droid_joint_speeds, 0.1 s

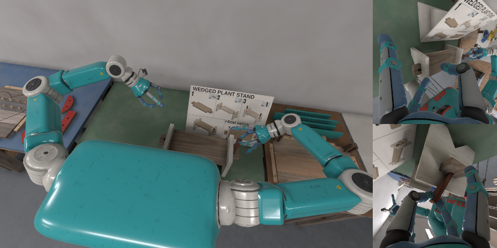R joints 32 91 -44 105 -33 72 19, 341 -333 195, -17 80 -58, -94 5 34, 5, tips 0 -10 122, 75 0 122, 0 9 122, -76 0 122. L joints 76 56 -55 110 -71 64 23, 422 68 297, 0 -64 -77, 71 -54 45, 34, tips 0 23 123, 92 0 112, 0 -24 123, -95 0 110. Torso joints 482. Base. Camera -84 -133 878, 57 7 -82, 16 -99 2

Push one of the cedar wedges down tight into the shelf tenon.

[-0.38, 0.40, 0.20, 0.44, 0.14, -0.59, -0.62, 1.00, 0.000, 0.000, 0.000, 0.000, 0.000, 0.000, 0.000, 0.000, 0.000, 0.000, 0.000, 0.000, 0.00, 0.00, 0.00, 0.00, 0.00, 0.00, 0.00, 0.73, 0.000, 0.000, 0.000, 0.000, 0.000, 0.000, 0.000, 0.000, 0.000, 0.000, 0.000, 0.000, 0.000, 0.000, 0.000, 0.00]
